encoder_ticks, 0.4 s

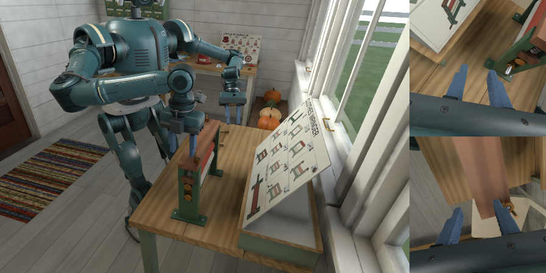R joints 78 40 -68 80 -102 103 -73, 542 -256 976, 0 0 -100, 94 34 0, 49. L joints 61 51 -74 116 -123 55 22, 486 103 915, 45 -45 -77, -71 -70 -1, 32. Torso joints 391. Base. Camera 936 -658 1360, -53 67 -51, 77 64 4
2937,2508,1278,2963,890,3215,1218,49,2744,2623,1211,3373,650,2668,2295,32,391,0,0,2048

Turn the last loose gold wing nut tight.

2963,2434,1265,2842,873,3205,1172,50,2744,2623,1211,3373,650,2669,2295,32,391,0,0,2048
